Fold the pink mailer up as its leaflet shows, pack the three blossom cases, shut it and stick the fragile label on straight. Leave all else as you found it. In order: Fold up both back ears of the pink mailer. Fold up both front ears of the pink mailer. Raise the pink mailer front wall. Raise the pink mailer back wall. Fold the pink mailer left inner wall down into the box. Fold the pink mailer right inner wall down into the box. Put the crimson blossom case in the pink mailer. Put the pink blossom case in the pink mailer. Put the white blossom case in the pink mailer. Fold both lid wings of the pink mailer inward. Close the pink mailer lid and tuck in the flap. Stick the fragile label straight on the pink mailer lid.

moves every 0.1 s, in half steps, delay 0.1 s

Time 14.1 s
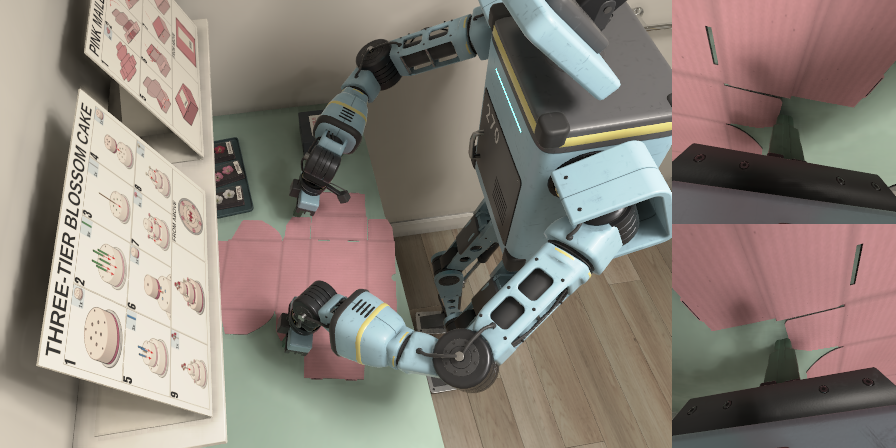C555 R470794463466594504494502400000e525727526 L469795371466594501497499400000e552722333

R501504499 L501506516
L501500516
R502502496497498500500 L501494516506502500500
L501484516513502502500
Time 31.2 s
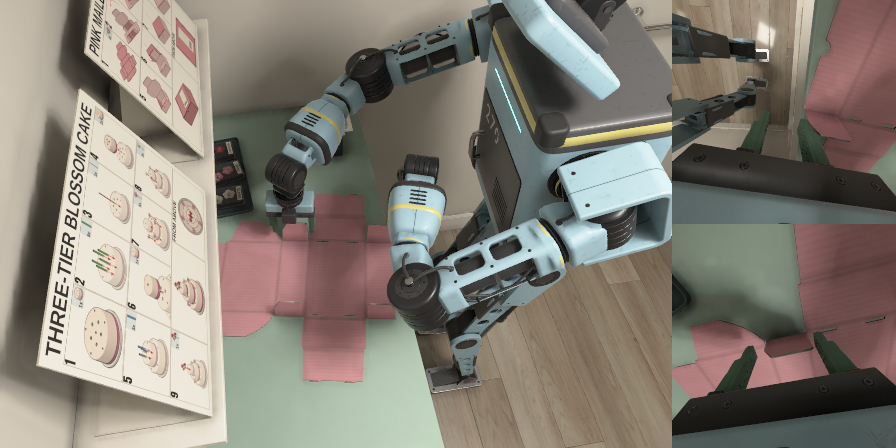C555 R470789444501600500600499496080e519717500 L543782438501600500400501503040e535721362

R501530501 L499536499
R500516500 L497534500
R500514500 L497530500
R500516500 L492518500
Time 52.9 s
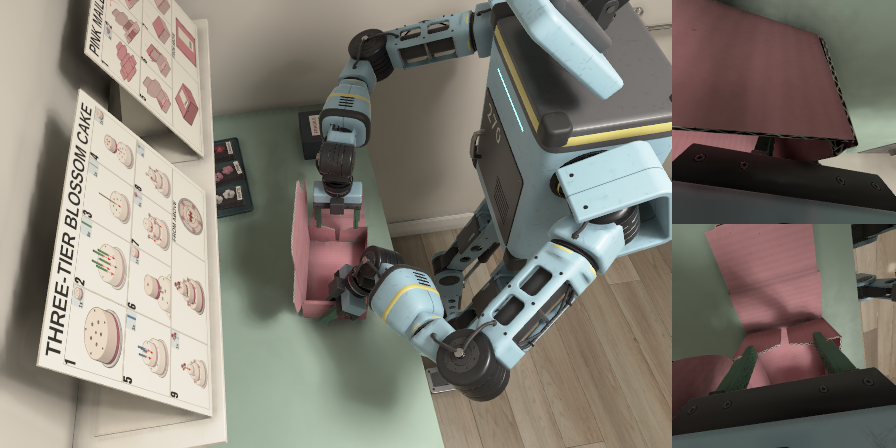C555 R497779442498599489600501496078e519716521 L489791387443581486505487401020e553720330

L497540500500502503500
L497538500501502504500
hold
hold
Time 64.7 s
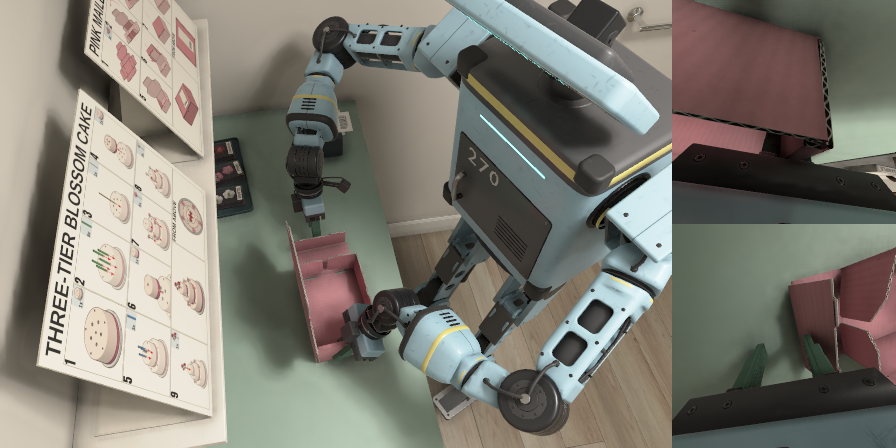C555 R483791444505597477521477405050e499712527 L496792363444582486524500403009e577725317

R497520511524500505500
R497518508523500504500
R498514504521500505500
R500510500518500505500
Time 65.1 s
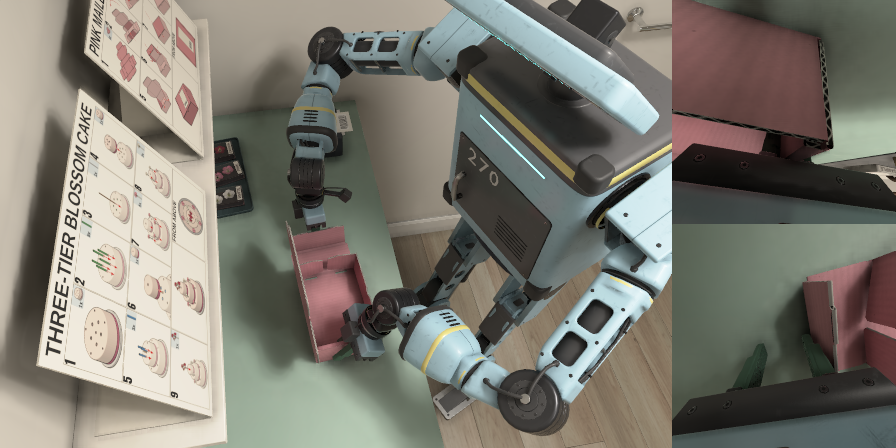C555 R482795446502600493522493403050e496715521 L496792363444582486524500403009e577725317

R503506486511500503500
R505504473
R504502477
R502502485499498499500
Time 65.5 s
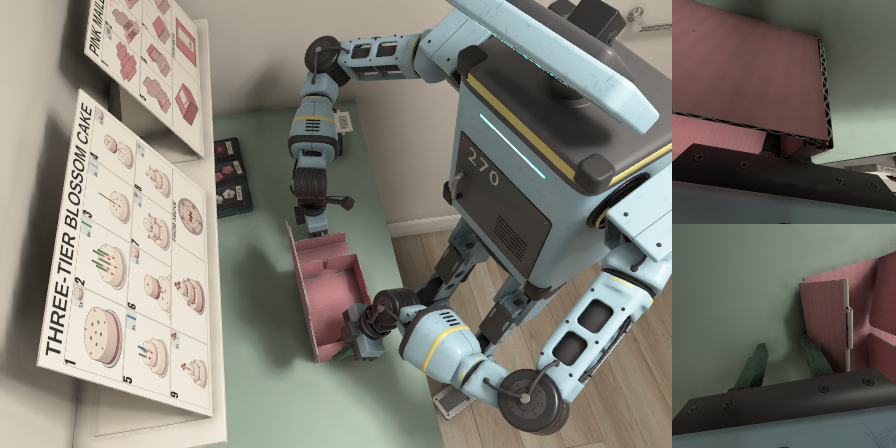C555 R483795444499600501521501402047e494717516 L496792363444582486524500403009e577725317

R503498486496498498500
R503492486490500498500
R503480483482500495500
R504472480476500495500
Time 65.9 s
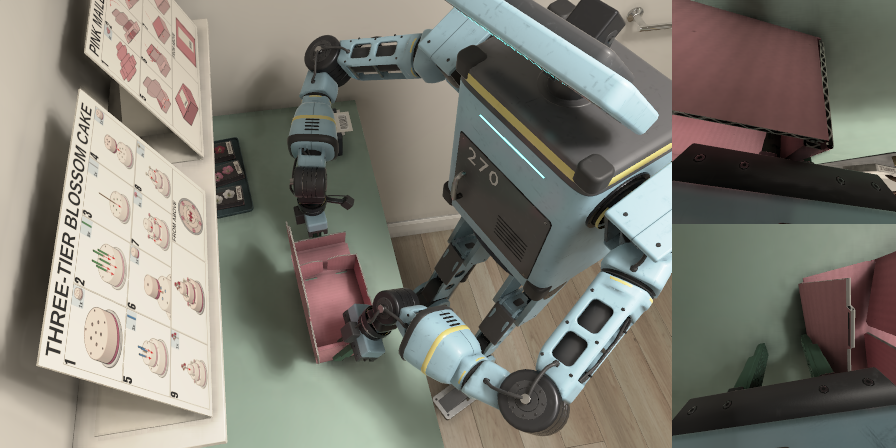C555 R483794444500600497522497403047e494717517 L496792363444582486524500403009e577725317

R505472476472500493500
R505472470469502493500
R507476466468502492500
R505482470465500492500
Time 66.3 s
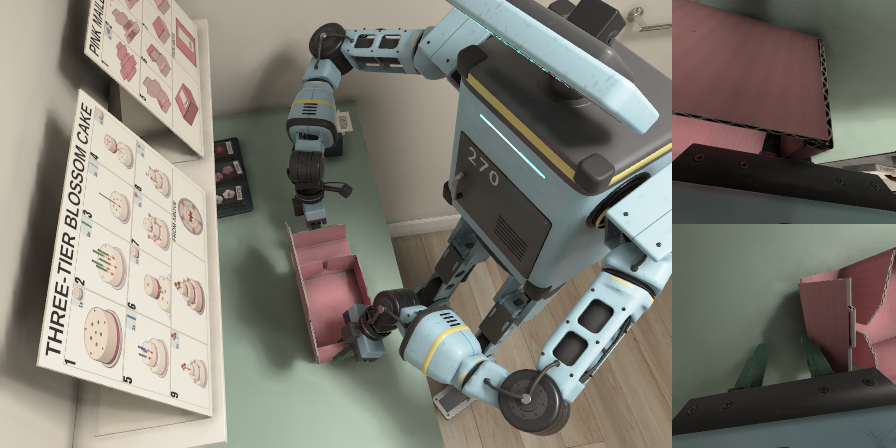C555 R484788441505597476521475405047e497713525 L497792363444582486525500403009e577725316

R499492501465500492500
R490500534466502493500
R492504515466502493500
R504512475466502493500
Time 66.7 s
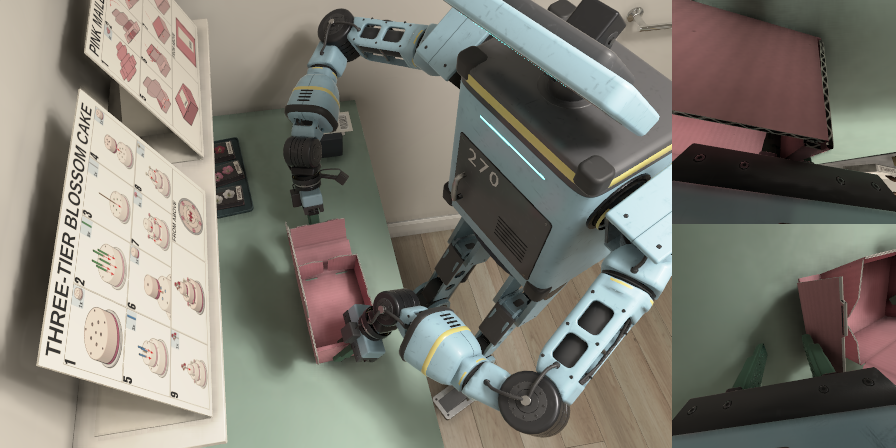C555 R483787443510589455520454413050e502710532 L496792363444582486524500403009e577725316

R509512451466500493500
R509506454466500493500e500520492
R507500461469502493500
R507498461473502495500
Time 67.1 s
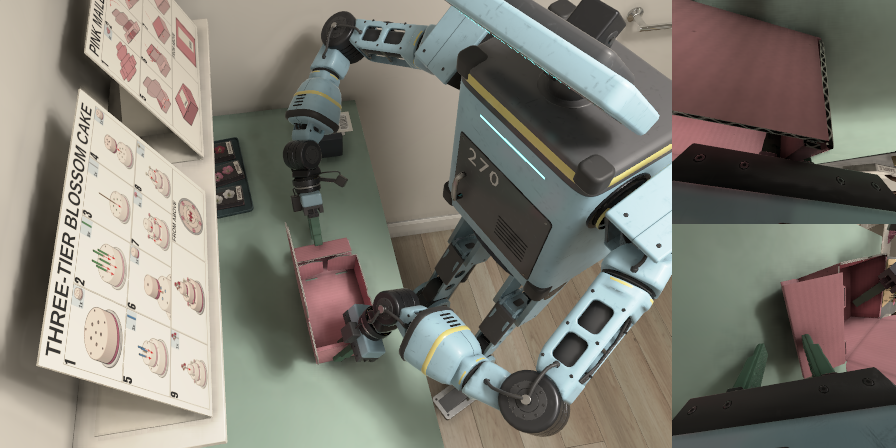C555 R485788435515574434517433428049e504713534 L496792363444582486524500403009e577725316

R510486464481500506500
R510474466488500519500
R511472471496500525500
R512474475503500524500e487480495
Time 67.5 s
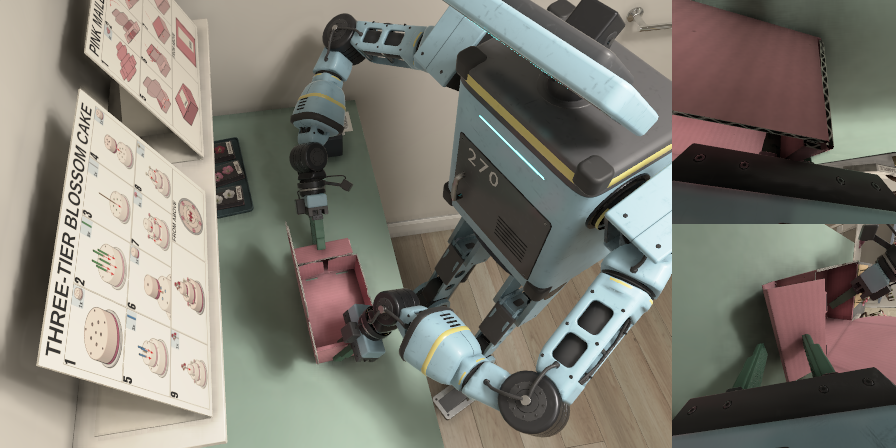C555 R487783428509566425523426437050e505714534 L496792363444582486524500403009e577725316

R514478474505500523500e488488490
R510482469509500522500e492508486
R507488466515502522500e492524477
R503492462520506522500
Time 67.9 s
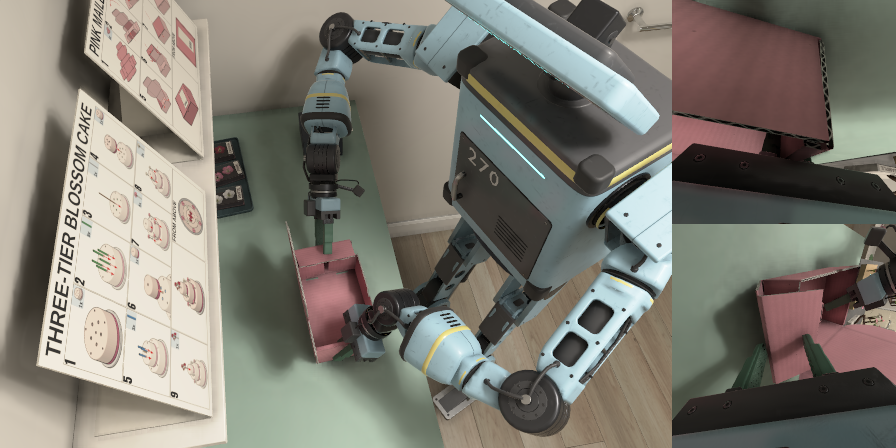C555 R489779421495572430536436432051e502714531 L496792363444582487523500403009e577725316

R500496462523510522500
R496504463526512525500
R493510469527512524500
R491516478530514521500
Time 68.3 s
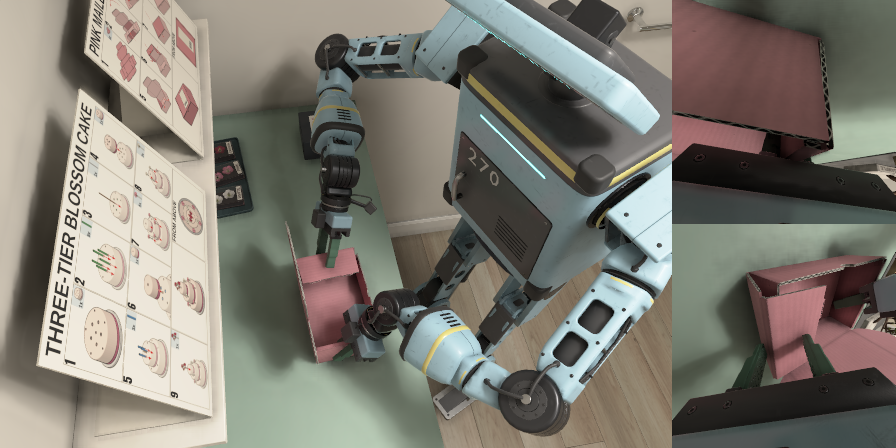C555 R489778415478579443539453420051e500721523 L496792363444582487524500403009e577725317

R488518487532516520500
R486522491532516520500
R485524495532516520500
R487526495530518518500e493526428
